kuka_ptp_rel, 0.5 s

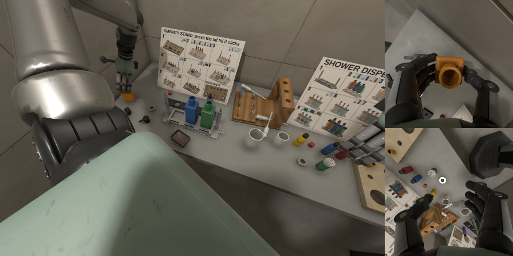R joints 134 18 -129 95 -64 39 -5, 550 -122 249, -1 0 -100, -98 21 1, 66, tips 0 -43 145, 23 41 147, 0 41 147, -23 41 147. L joints -25 121 -20 85 -65 22 -30, 291 726 108, -32 20 -93, 52 86 1, 44, tips 0 32 144, 23 -30 146, 0 -30 146, -23 -30 146. Torso joints 685. Base. Head 45 55. Camera 105 54 601, 40 41 -82, 71 -70 0

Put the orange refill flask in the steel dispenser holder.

R: PTP_REL {A1 0.04, A2 0.13, A3 0.00, A4 0.12, A5 0.01, A6 -0.05, A7 0.00}
R: GRIP(66.5)
L: PTP_REL {A1 9.15, A2 3.90, A3 -2.86, A4 7.59, A5 -3.06, A6 0.45, A7 -0.27}
L: GRIP(29.2)
